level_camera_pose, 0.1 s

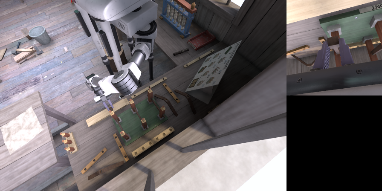R -283 846 320, 34 76 -55, 85 -1 53, 21. Base. Camera 956, -6 90 43, 100 6 0
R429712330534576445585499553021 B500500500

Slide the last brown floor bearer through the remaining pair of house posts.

R430712329534576445585499553000
